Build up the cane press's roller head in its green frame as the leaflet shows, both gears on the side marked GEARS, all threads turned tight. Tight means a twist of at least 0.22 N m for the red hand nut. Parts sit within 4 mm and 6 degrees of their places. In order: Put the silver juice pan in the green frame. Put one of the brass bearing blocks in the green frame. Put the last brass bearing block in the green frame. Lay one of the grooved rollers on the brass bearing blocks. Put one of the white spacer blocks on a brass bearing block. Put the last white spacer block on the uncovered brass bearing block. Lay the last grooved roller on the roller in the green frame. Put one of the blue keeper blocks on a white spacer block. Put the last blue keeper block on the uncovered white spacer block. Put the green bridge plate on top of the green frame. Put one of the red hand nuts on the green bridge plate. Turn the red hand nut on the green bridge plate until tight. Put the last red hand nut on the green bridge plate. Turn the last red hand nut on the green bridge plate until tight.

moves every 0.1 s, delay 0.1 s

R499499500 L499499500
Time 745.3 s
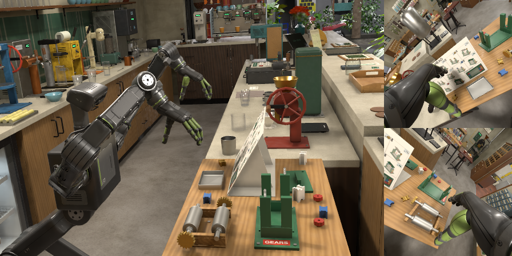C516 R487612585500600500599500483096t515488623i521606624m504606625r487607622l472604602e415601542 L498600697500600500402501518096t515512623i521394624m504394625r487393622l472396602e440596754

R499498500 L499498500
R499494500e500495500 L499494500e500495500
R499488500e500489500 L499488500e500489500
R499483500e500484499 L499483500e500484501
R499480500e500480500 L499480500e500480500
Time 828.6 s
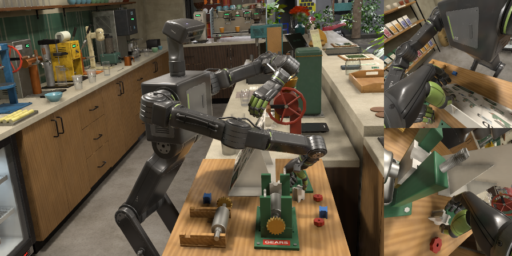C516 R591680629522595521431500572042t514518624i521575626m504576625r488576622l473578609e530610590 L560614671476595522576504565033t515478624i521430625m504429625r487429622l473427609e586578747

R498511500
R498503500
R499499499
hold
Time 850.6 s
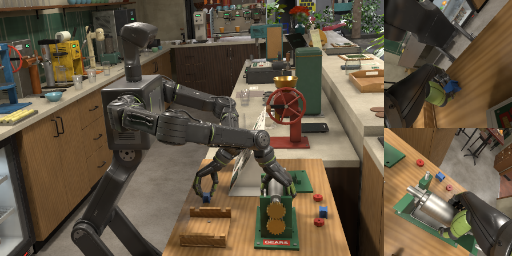C516 R560665581476596511596526487058t515510624i521584625m504584625r488584622l472587610e482589547 L504685639495597477598500479021t516470624i522433625m504433625r488438621l472436609e529618712

R499459501 L518462490500485500500t501473489i498518494r500503499
R498453493500504500500i500499500 L529458484500477500500t501475490i498517494m501508497e506478506
R498455479500510500500 L536459481500473500500t501476491i499517495m500508497r500502499e506476503
R498464464500517501500 L539461479500471499500t500477492e505477500
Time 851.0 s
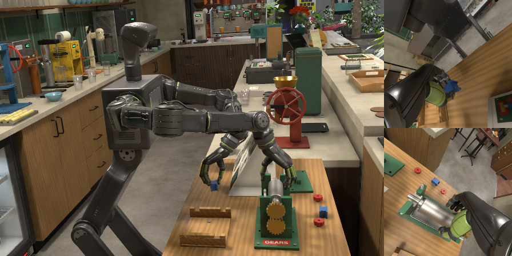C516 R560648579476596512595525483059t515510624i521584625m504584625r488584622l472586609e479583546 L514669633501597476600500504022t516470624i520433625m505433625r487438621l472436609e531611715

R498473450500524501500 L538464479500470499500t500476491e503481501
R498479444500527500500 L538466479499470500500e503481497
R498481445500527500500 L539468479499470500500i499516495e502481495
R497484455500522500500 L539469480499471499500e501481493
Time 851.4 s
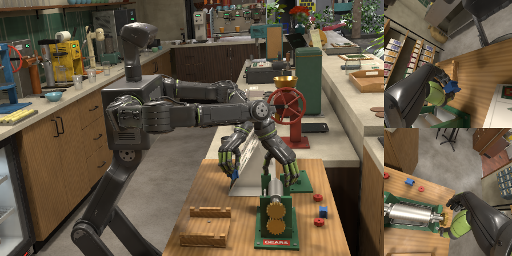C516 R559637557482596520583526451059t515510624i521584625m504584625r488584622l472586609e473579543 L531654623511597479588500547022t515470624i521433625m504433625r487438621l472436609e533602715

R498487468499516500500 L539470480500471499500e500477490
R498493482499509500500 L539476480500470499500t502474490i500517494
R499496494 L538482479500470499500
L538488479499471499500
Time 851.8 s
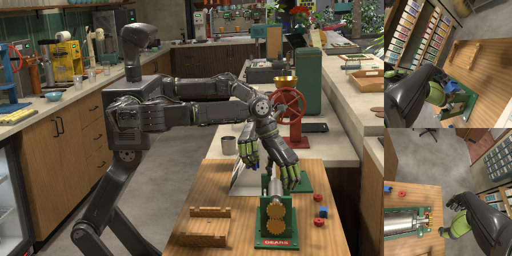C516 R559633545486596523572526435059t515510624i521584625m504584625r488584622l472586609e471578542 L548643614519597486559500580022t515470624i521433625m504433625r487438621l472436609e533593710

L537496480499472499500
L529503485500477499500m500509496e496494476
L518508491500485499500t501473489
L508508496500493499500
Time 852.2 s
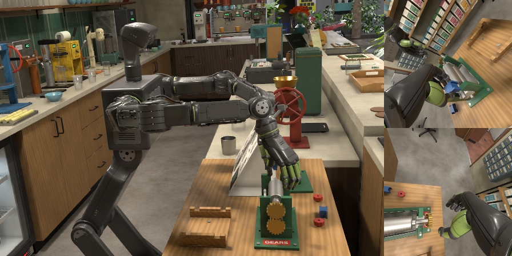C516 R559633545486596523572526435059t515510624i521584625m504584625r488584622l472586609e471578542 L563642605523597494526500597022t515470624i521434625m504434625r487438621l472436609e531589701

R498499501500501500500 L502505500i499518494
Lt502472489
hold
hold
hold
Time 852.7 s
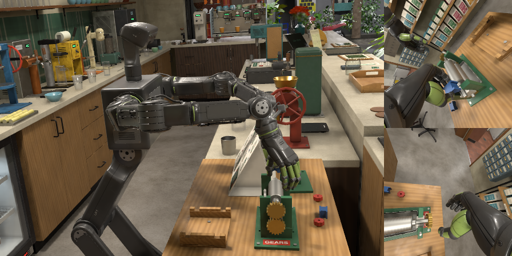C516 R559633545486596523571526435059t515510624i521584625m504584625r488584622l472586609e471577542 L564644605524597495523500597022t515470624i520434625m504433625r487438621l472436609e531589699

hold
R499498502 L499501502498500499500
L499503503497499499500
L500505504497499499500
L499505503497500499500
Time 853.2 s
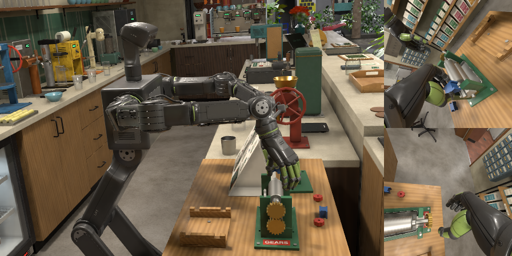C516 R559633545486596523571526435059t515510624i521584625m504584625r488584622l472586609e471577542 L564645605525597492522502598022t515470624i520434625m504433625r487438621l472436609e531590701

L499504502
L499504502
L499504501
L498504501
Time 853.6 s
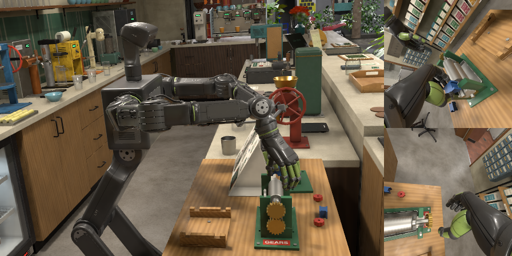C516 R559633545486596523571526435059t515510624i521584625m504584625r488584622l472586609e471577542 L565648605525596490522504597022t515470624i520434625m504433625r487438621l472436609e532592702

hold
hold
hold
L499506501
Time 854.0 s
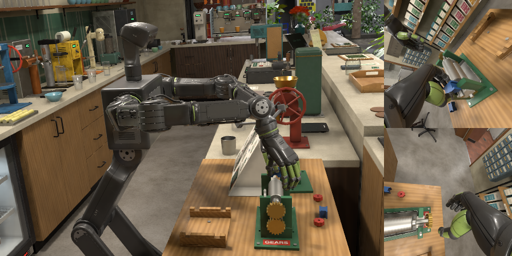C516 R559633545486596523571526435059t515510624i521584625m504584625r488584622l472586609e471577542 L564649605525596491522504597022t515470624i520434625m504433625r487438621l472436609e532593702

L499513501
L499514501
L499510501
Lt501472489r501501500
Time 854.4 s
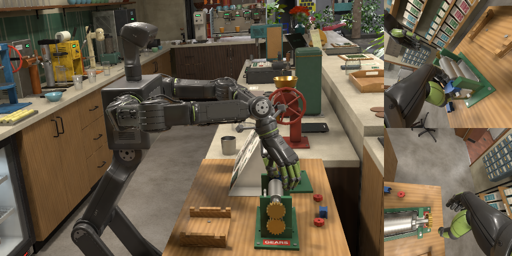C516 R559633545486596523571526435059t515510624i521584625m504584625r488584622l472586609e471577542 L565654605525596491522504597022t515470624i520434625m504434625r487438621l472436609e531596702

hold
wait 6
L498499501t500485495i500509497m500505498r500501500
Lt501500500i500501500m500501500r500501500
Lt500502500i500498500m500498500r500498500l500498500
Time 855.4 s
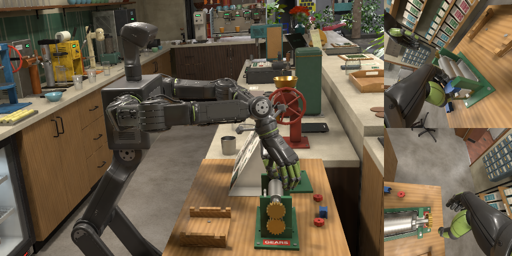C516 R559633545486596523571526435059t515510624i521584625m504584625r488584622l472586609e471577542 L565655605525596490522504597023t514471624i520433625m503433625r488438621l472436609e531597702

Lt500502500i500497500m500497500r500496500l500497500
hold
hold
L499495501
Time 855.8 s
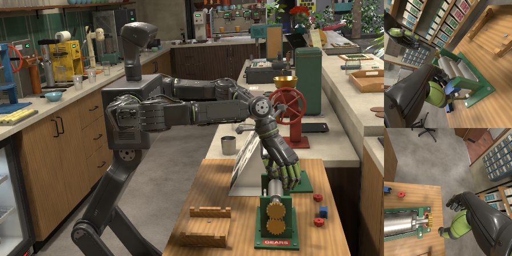C516 R559633545486596523571526435059t515510624i521584625m504584625r488584622l472586609e471577542 L564655605525596490522504597027t515474624i520432625m503431625r488434621l472433609e531597702

L499489501
L499480501m500501500e500487499
L499473501t500501500i500501500r500499500l500499500
L499473502r500497500l500495500
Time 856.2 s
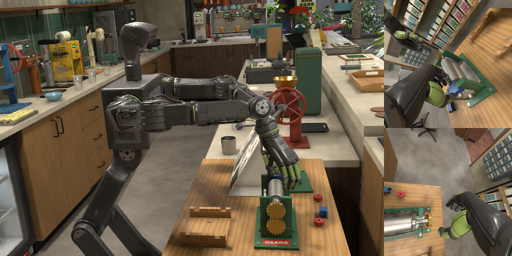C516 R559633545486596523571526435059t515510624i521584625m504584625r488584622l472586609e471577542 L564647605525596490522504597028t515474624i520431625m503431625r488434621l472433609e532592702

L498479502
L499486502
L499493501
Li501500500m501499500
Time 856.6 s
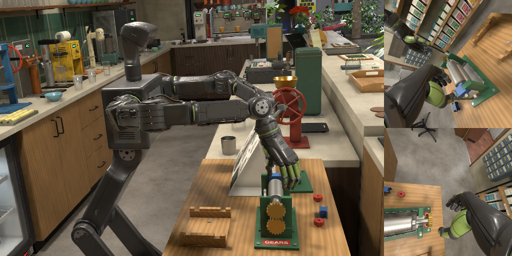C516 R559633545486596523571526435059t515510624i521584625m504584625r488584622l472586609e471577542 L564641605525596490522504597028t514474624i520432625m503432625r488431621l472428609e532589702

hold
hold
B503500497
B510502489
B521503477
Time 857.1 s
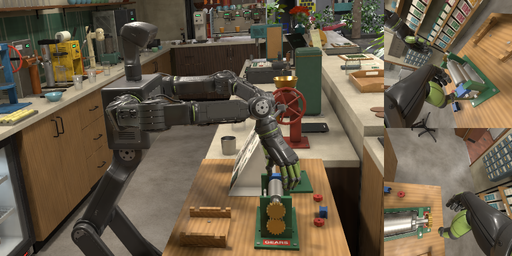C516 R559633545486596523571526435059t515510624i521584625m504584625r488584622l472586609e471577541 L564641605525596490522504597028t514474624i521432625m504431625r488431621l472428609e532589702

B532504465
B540504456
B545505451
B548505449
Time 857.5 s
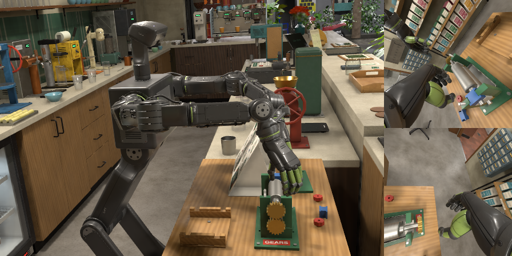C516 R559633533488596524565526428059t515510624i521584625m504584625r488584622l472586609e472577538 L570641592524596488532504595028t514474624i521432625m504431625r488431621l472428609e547589691

B547505449
B543504453
B536504460
B527503469
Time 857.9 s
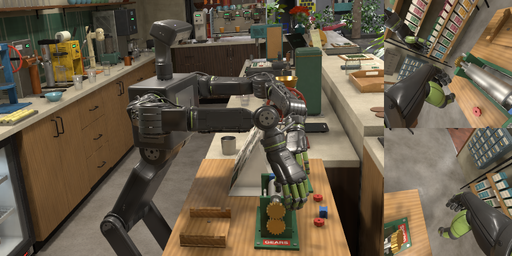C516 R558633513492596526553526419059t515510624i521584625m504584625r488584622l472586609e471577532 L578642570522596485545504589028t514474624i521432625m504431625r488431621l472428609e570589672

B517502480
hold
hold
R499498505t500502500i500499500m500499500r500499500l500499500 L498498505 B500500500
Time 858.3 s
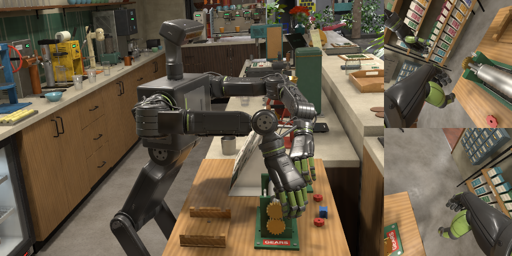C516 R556633505494596526548526416059t515510624i521584625m504584625r488584622l472586609e470577529 L580642561521596483551504586028t514474624i521432625m504431625r488431621l472428609e578588664

R504501511499498499500t500506500i500495500m500495500r500495500l500496500 L499498512
R513507520499495499500l500496500 L503499522
R520512535499491498500t500505500i500495500m500495500r500495500l500496500 L506497539
R524513547498489496500t500504500i500495500m500495500r500495500l500496500 L504494553e517488549
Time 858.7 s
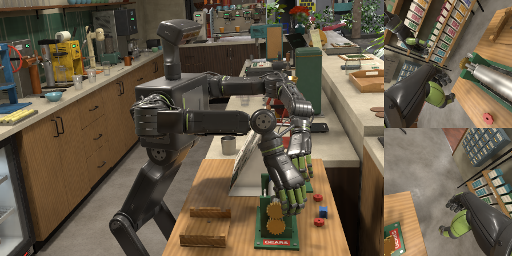C516 R557634509494597525551525417050t515514624i521580625m504580625r488580622l472582609e471578529 L579641565521596483551504586028t514474624i521432625m504431625r488431621l472428609e581588668

R525514554497487495500t500502500i500498500m500499500l500496500 L502492561
R525514556498486495500t501514498i500492499m500497499 L502492564
R526515556499486495500t501505500i500497500m500499500 L502493564
R527517555499487495500t501515497i500491498m500494499e528503509 L503494563e501497559
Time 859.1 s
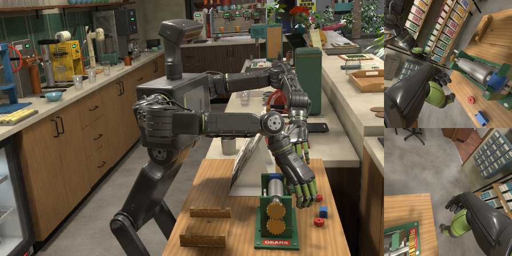C516 R569641530496598521567519428040t515520624i521575625m504577625r488576622l472578609e478579530 L582639589522596483551504586028t514474624i521432625m504431625r488431621l472428609e588583692

R527518555499487495500t500494501i500503500m500499501 L503494562e496497559
R526518554499487495500 L503493562e491499560
R525521553499487495500t499490502m500502501 L503493563501500501500e487504558
R525526551500487495500 L503494564e482507557
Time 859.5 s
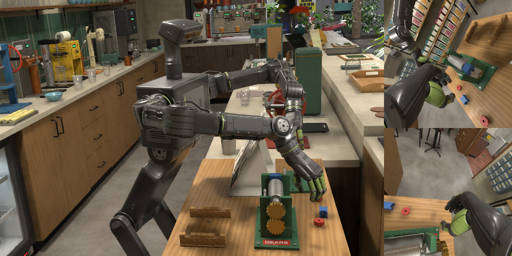C516 R582649553498598519581512442035t515523624i521573625m504574625r488575622l472578609e490581535 L584636616522596482551504586028t514474624i521432625m504431625r488431621l472428609e587582719

R524529549500488495500 L503494563e477507555
R523532548500488496500 L503494562e472509554
R523531548500488495500 L503493560e469508549
R523531547501488495500 L503494555e469508542
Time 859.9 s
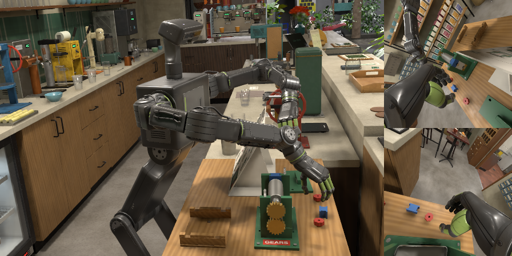C516 R593662575501598518591507459041t515519625i521575625m504575625r488575622l472578609e505588542 L587634643521596483551504586028t514474624i521432625m504431625r488431621l472428609e578585744

R522531545501488495500 L502495542e475506530
R520530540501490496500 L501496528e483502518
R514526528500493497500 L500497513
R507519514500496498500 L499498503
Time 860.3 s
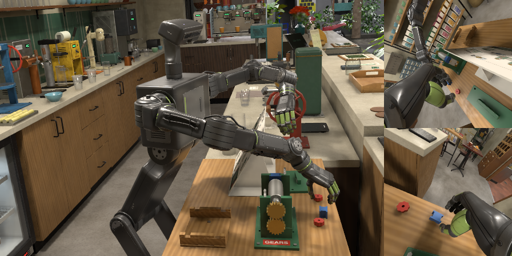C516 R604675595503598520597502475041t515519625i521575625m504575625r488575622l472578609e517599553 L588632662521596483551504586028t514474624i521432625m504431625r488431621l472428609e567588759

R502510504
hold
hold
hold
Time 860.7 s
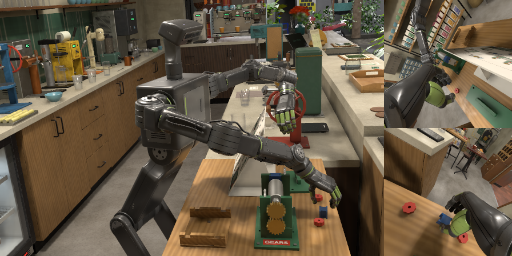C516 R606681598504598520598500479041t515519625i521575625m504575625r488575622l472578609e519603557 L588632662521596483551504586028t514474624i521432625m504431625r488431621l472428609e566588759

hold
hold
L499499499
R498499498 L499499498
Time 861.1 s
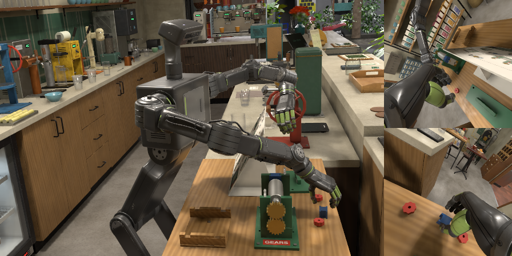C516 R606681598504598520598500479041t515519625i521575625m504575625r488575622l472578609e519603557 L588632663521596483551504586028t514474624i521432625m504431625r488431621l472428609e566588759

hold
hold
hold
R499504499
R499510498
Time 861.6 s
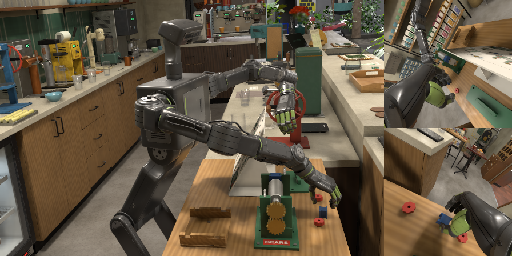C516 R606681598504598520598500479041t515519625i521575625m504575625r488575622l472578609e519603556 L589632662521596483551504586028t514474624i521432625m504431625r488431621l472428609e566588759

R498513499
R499511499
R499506500
hold
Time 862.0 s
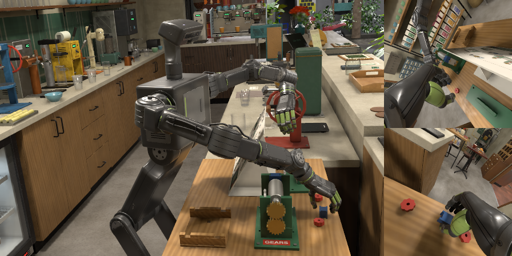C516 R606686598504598520598500478041t515519625i521575625m504575625r488575622l472578609e519606557 L589632662521596483551504586028t514474624i521432625m504431625r488431621l472428609e566588759

hold
R498499499t500508500i500495501m500494500r500494500l500495500 Lt501502500i500498500m500499500r500498500l500499500
Rt500512500i500489501m500488500r500488500l500489500
Rt500506500i500489500l500489500
R499499500t500505500r500495500l500495500
